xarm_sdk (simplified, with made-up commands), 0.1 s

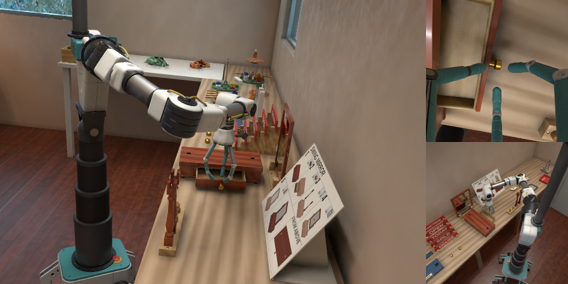R 416 -348 70, -1 -3 -100, -68 -73 3, 40, tips 0 -26 200, 23 13 199, -23 13 199. Base. Camera -258 -1526 784, 43 81 -39, 90 -43 9
arm.set_servo_cartesian([415.6, -348.4, 70.3, 178.1, -0.6, -42.8])
arm.set_gripper_position(194)
arm.move_thumb(0.0, -26.4, 199.5)
arm.move_index(22.9, 13.0, 199.0)
arm.move_middle(-23.0, 13.1, 199.0)
base.move(0.0, 0.0, 0.0)

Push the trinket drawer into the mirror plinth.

arm.set_servo_cartesian([402.1, -360.3, 70.1, 176.6, -2.7, -61.7])
arm.move_index(22.8, 13.0, 199.1)
arm.move_middle(-22.9, 13.0, 199.1)
base.move(0.1, -0.1, 0.0)
